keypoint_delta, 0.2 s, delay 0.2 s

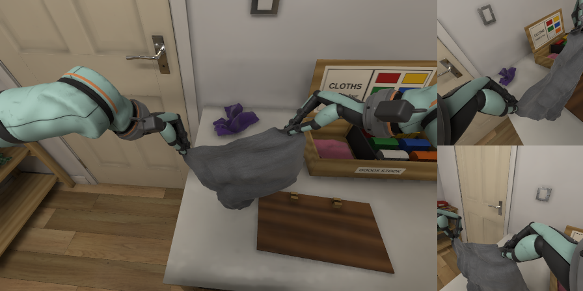R 130 249 274, -66 75 3, -11 -13 98, 0, tips 13 36 105, 18 40 105, 4 36 105. L -76 316 286, 37 92 -15, -22 -6 -97, 0, tips 12 -37 104, 19 -42 106, 2 -38 105. Base. Head 5 38. Camera 564, -1 73 68, 100 1 0

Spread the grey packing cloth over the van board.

R509524489483483499488486509t504528485i496481490m501492494 L507472487472513517469512518t504473485i496521489m502509495 B500500500
